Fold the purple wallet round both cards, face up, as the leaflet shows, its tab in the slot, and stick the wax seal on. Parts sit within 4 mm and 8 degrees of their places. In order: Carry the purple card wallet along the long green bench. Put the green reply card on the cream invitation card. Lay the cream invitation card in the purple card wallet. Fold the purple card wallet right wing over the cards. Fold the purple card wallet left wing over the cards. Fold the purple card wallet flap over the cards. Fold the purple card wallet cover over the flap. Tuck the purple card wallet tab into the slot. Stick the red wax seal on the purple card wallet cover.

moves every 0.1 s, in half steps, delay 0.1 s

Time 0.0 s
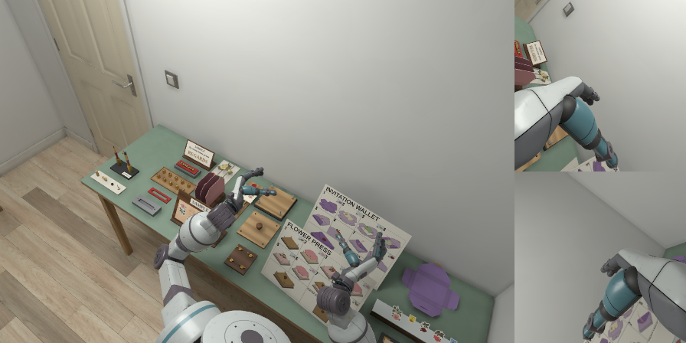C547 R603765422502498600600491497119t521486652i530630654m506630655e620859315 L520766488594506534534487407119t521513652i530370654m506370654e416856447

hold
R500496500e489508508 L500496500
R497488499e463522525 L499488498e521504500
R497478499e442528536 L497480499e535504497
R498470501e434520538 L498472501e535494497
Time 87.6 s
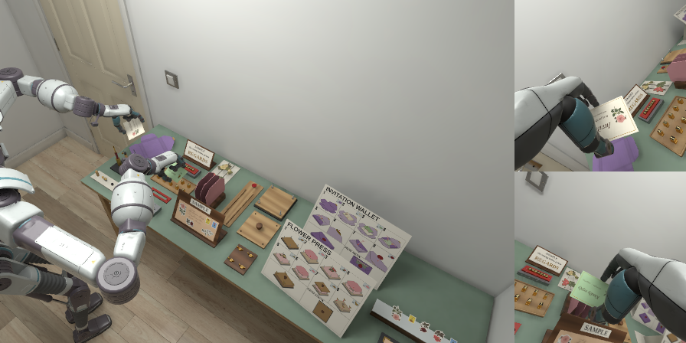C547 R419786518526594521564467569043t521514653i521601655m508554588e406753372 L352792601527594520418533452059t521496653i521389654m509446588e211749624

B492533491
B492532492
B493531492
B493529492
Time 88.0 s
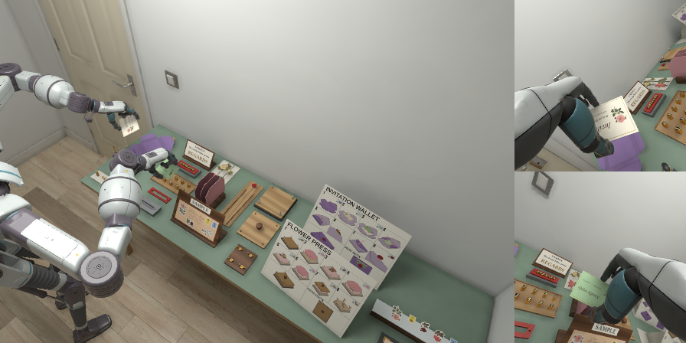C547 R409786523526594521566467567043t521514653i521601655m508554588e392753377 L344792608527594519417533455059t521496653i521389654m509446588e203749634

B493527492
B493526493
B494524494
B495523494
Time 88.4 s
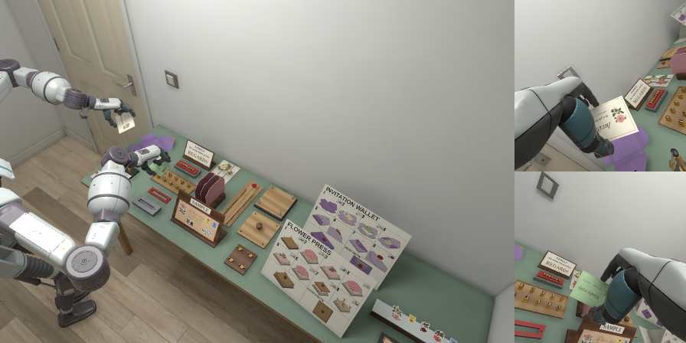C547 R401786527527594520568467566043t521514653i521601655m508554588e380753382 L338792613527594518416533457059t521496653i521389654m509446588e198749643

B495521494
B495519495
B496517496
B496515496
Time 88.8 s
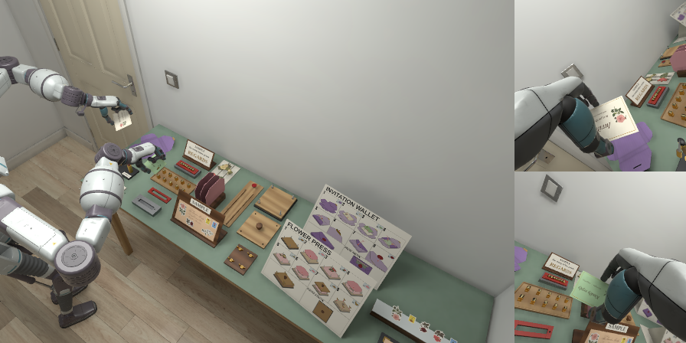C547 R395786530527594520569467565043t521514653i521601655m508554588e371753385 L333792617528594518415533458059t521496653i521389654m509446588e193749650

B497513496
Lt501497500 B497511497
B498510497
B498508498
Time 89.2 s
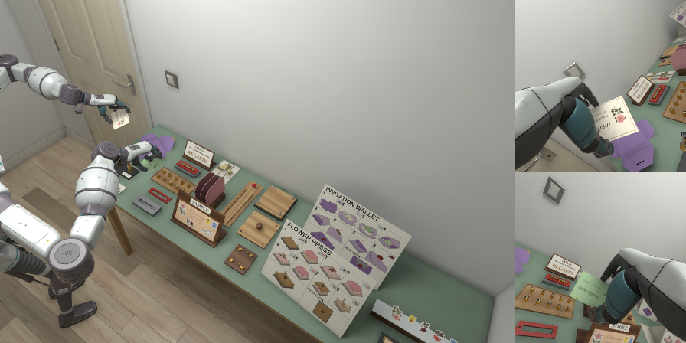C547 R391786532527594519569467564043t521514653i521601655m508554588e365753388 L330792620528594518415533459059t521496653i521389654m509446588e191749654

B499505499
B499503499
hold
B500502499
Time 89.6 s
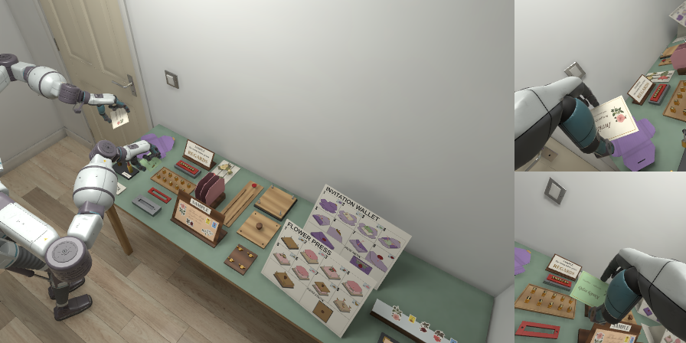C547 R390786533527594519570467564043t521514653i521601655m508554588e363753389 L329792621528594517415533459059t521496653i521389654m509446588e189749656

B500506499
B500512498
B500516496
B499520495
